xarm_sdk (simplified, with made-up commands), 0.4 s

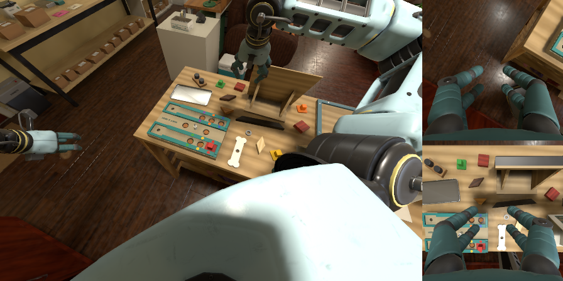R 441 -356 286, 23 -25 -94, -74 -67 -1, 48, tips 19 -32 131, 19 32 131, -19 33 131, -19 -32 131. L 543 300 165, 40 -13 -90, -31 -95 0, 32, tips 19 24 131, 19 -23 131, -19 -24 131, -19 24 131. Base. Camera 111 -31 604, 43 -23 -88, -47 -88 0
right.set_servo_cartesian([440.8, -355.7, 286.3, -179.6, -19.7, -48.1])
right.set_gripper_position(362)
right.move_thumb(18.6, -31.8, 131.1)
right.move_index(18.6, 31.9, 131.1)
right.move_middle(-18.6, 32.7, 130.8)
right.move_ring(-18.6, -32.2, 130.9)
left.set_servo_cartesian([542.8, 300.1, 165.1, -180.0, -25.2, -18.3])
left.set_gripper_position(240)
left.move_thumb(18.6, 24.4, 131.1)
left.move_index(18.6, -23.4, 130.9)
left.move_middle(-18.6, -23.9, 130.9)
left.move_ring(-18.6, 23.9, 130.9)
base.move(0.0, 0.0, 0.0)

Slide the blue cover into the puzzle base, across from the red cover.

right.set_servo_cartesian([442.9, -359.8, 290.7, -179.9, -20.1, -48.2])
right.set_gripper_position(364)
right.move_thumb(18.6, -32.1, 131.3)
right.move_index(18.6, 32.4, 131.4)
right.move_middle(-18.6, 33.0, 130.8)
right.move_ring(-18.6, -32.5, 131.4)
left.set_servo_cartesian([542.6, 300.5, 165.2, -180.0, -25.2, -18.3])
left.set_gripper_position(244)
left.move_thumb(18.5, 24.6, 131.2)
left.move_index(18.6, -23.4, 131.0)
left.move_middle(-18.6, -24.7, 131.1)
left.move_ring(-18.6, 24.7, 131.2)
base.move(0.1, 0.1, 0.0)
